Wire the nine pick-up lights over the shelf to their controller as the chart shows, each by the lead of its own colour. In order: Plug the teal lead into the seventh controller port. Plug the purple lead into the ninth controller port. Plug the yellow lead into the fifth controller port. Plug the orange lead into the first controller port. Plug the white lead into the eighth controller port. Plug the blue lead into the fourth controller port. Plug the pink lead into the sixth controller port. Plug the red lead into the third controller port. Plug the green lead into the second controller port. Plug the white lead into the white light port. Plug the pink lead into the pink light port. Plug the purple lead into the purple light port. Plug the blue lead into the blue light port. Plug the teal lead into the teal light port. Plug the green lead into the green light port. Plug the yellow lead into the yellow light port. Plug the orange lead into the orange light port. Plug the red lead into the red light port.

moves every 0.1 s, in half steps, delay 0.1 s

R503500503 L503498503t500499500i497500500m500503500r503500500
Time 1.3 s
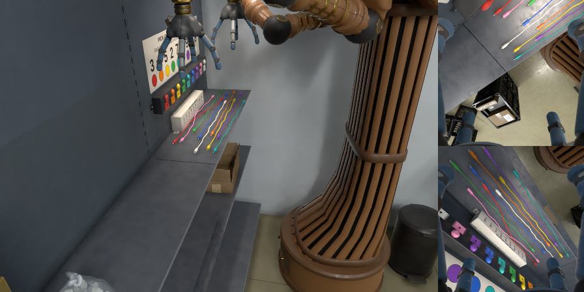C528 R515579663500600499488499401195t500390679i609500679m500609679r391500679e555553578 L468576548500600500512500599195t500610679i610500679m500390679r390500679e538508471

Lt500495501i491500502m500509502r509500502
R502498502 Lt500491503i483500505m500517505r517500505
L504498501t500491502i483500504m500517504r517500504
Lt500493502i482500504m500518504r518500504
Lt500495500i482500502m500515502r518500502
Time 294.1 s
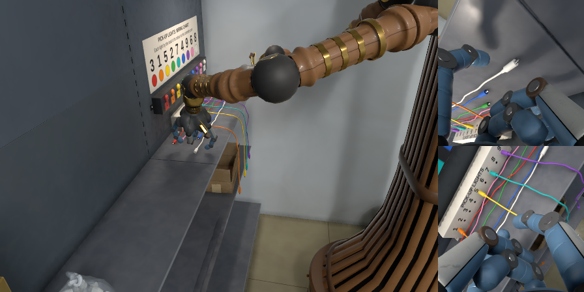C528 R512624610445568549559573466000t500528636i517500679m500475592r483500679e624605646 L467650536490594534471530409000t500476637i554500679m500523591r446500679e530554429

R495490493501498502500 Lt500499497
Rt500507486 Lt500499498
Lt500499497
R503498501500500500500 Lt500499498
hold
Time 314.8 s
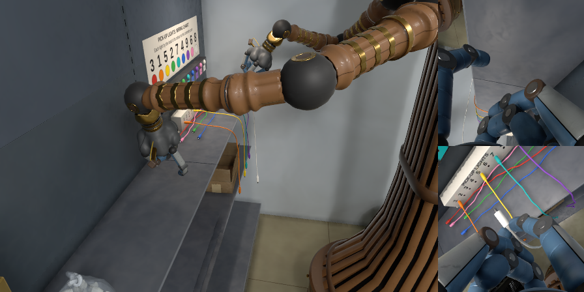C528 R522617629440579510577561482000t500527637i510499678m500476593r490499678e653591668 L453633472510592538430534437000t500473637i554500679m500520589r445500679e540548402

R464556552502504495500 Lt500496492
R453556547501504496500
R445554541e459508487 Lt500496491
R442552534502502499500
R443550525 Lt500496492
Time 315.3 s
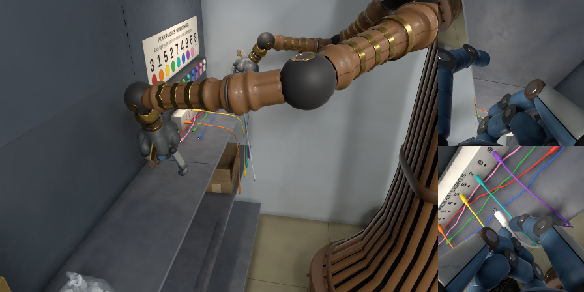C528 R509634643444582513579557480000t500527637i510499678m500476593r490499678e648591667 L453633472510592538430533437000t500473637i554500679m500520589r445500679e540548402

R444544521
R447538517
R449534512
R454530508 Lt500496491
R460524506500500500500
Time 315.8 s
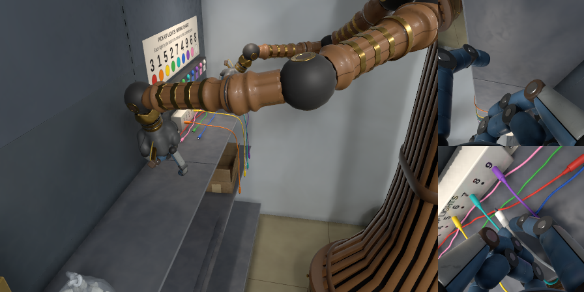C528 R493646649445582513580557480000t500527637i510499678m500476593r490499678e636591664 L453633472510592538430533437000t500473637i554500679m500520589r445500679e540548402

R463518505 Lt500496492
R469514503 Lt500496491m500500504
R476510504 Lt500496492m500500504
R482506504
R486502503 Lt500496491
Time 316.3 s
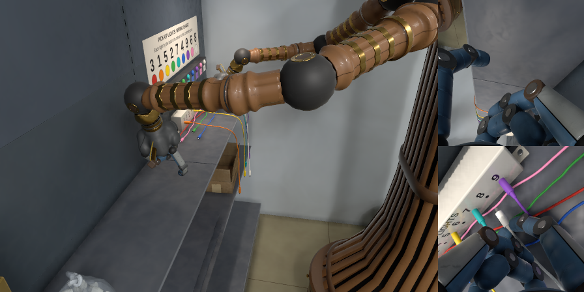C528 R483651651445582513580557479000t500527637i510499678m500476593r490499678e626590661 L453633472510592538430534437000t500473637i554500679m500520589r445500679e541548402

hold
R500498500501500502500 Lt500496492
hold
hold
hold
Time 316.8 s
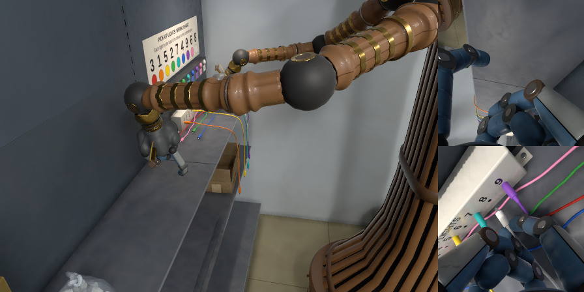C528 R482651651444582513579557480000t500527637i510499678m500476593r490499678e625590661 L453633472510592538430534437000t500473637i554500679m500520589r445500679e541548402

Lt500496491
hold
Lt500496492
Lt500496491
Lt500496492
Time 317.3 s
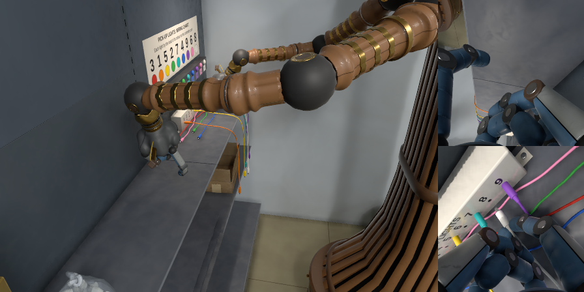C528 R482651651444582513579557480000t500527637i510499678m500476593r490499678e625590661 L453633472510592538430534437000t500473637i554500679m500520589r445500679e541548402

hold
Lt500496491
hold
Lt500496492
hold
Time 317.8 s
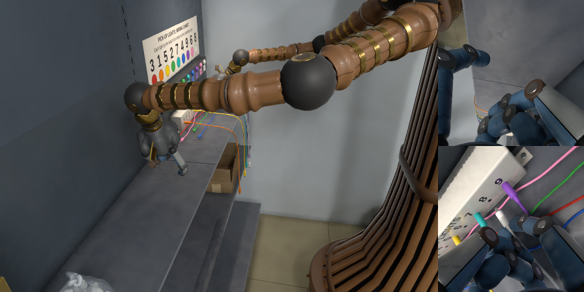C528 R482651651444582513579557480000t500527637i510499678m500476593r490499678e625590661 L453633472510592538430534437000t500473637i554500679m500520589r445500679e541548402

hold
hold
Lt500496491
hold
Lt500496492
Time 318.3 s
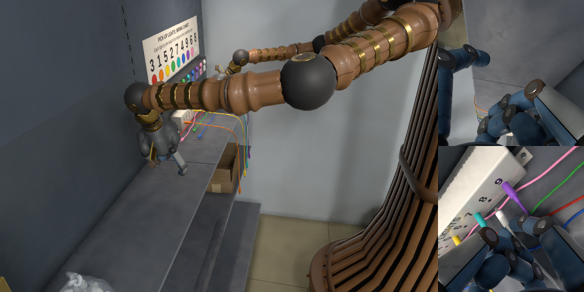C528 R482651651444582513579557480000t500527637i510499678m500476593r490499678e625590661 L453633472510592538430534437000t500473637i554500679m500520588r445500679e541548402

Lt500496491
Lt500496492
hold
Lt500496491
hold
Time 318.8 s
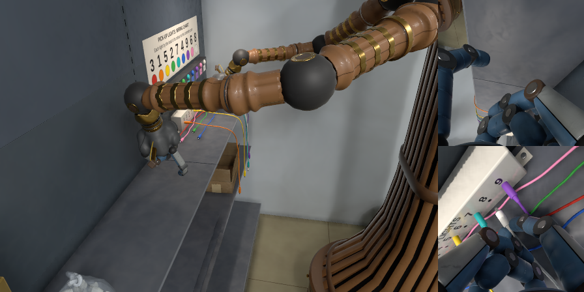C528 R482651651444582513579557480000t500527637i510499678m500476593r490499678e625590661 L453633472510592538430534437000t500473637i554500679m500520589r445500679e541548402

Lt500496492
Lm500500504
Lm500500504
hold
Lt500496491
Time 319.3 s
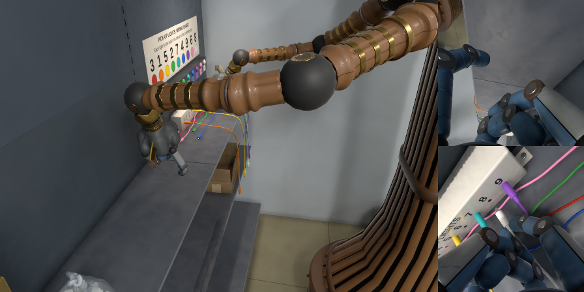C528 R482651651444582513579557480000t500527637i510499678m500476593r490499678e625590661 L453633472510592538430534437000t500473637i554500679m500520589r445500679e541548402

hold
Lt500496492
Lt500496491
Lt500496492
hold
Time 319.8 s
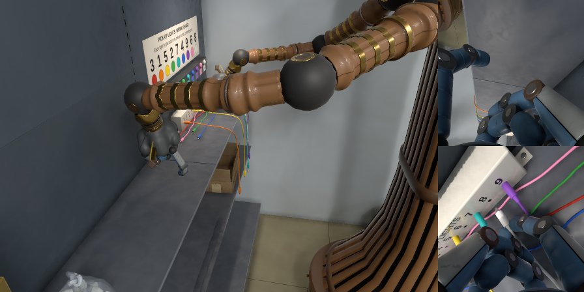C528 R482651651444582513579557480000t500527637i510499678m500475592r490499678e625590661 L453633472510592538430534437000t500473637i554500679m500521589r445500679e541548402

Lt500496491
hold
Lt500496492
hold
hold
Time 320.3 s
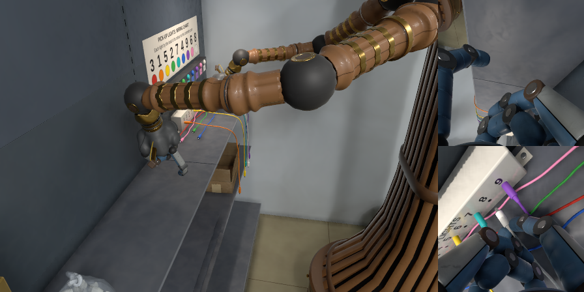C528 R482651651444582513579557480000t500527637i510499678m500476593r490499678e625590661 L453633472510592538430534437000t500473637i554500679m500521589r445500679e541548402

hold
Lt500496491
hold
Lt500496492
Lt500496491
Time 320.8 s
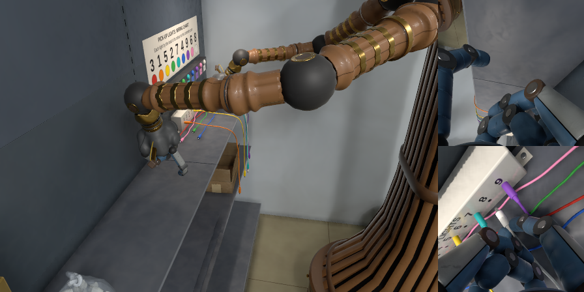C528 R482651651444582513579557480000t500527637i510499678m500476593r490499678e625590661 L453633472510592538430534437000t500473637i554500679m500520589r445500679e541548402

Lt500496492
hold
Lt500496491
hold
Lt500496492
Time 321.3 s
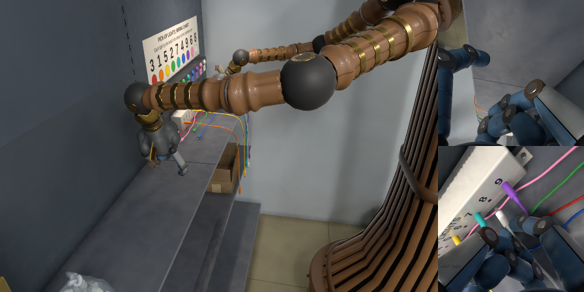C528 R482651651444582513579557480000t500527637i510499678m500476593r490499678e625590661 L453633472510592538430534437000t500473637i554500679m500520588r445500679e541548402

Lt500496491
Lt500496492
hold
Lt500496491
hold
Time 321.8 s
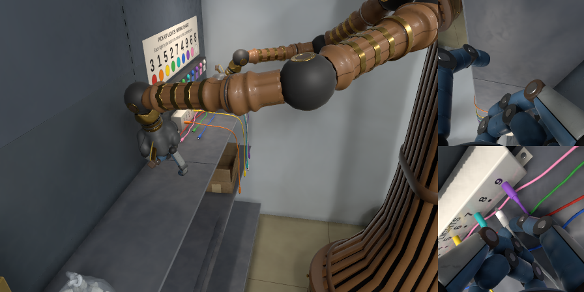C528 R482651651444582513579557480000t500527637i510499678m500475593r490499678e625590661 L453633472510592538430534437000t500473637i554500679m500521588r445500679e541548402

Lt500496492
hold
hold
hold
Lt500496491
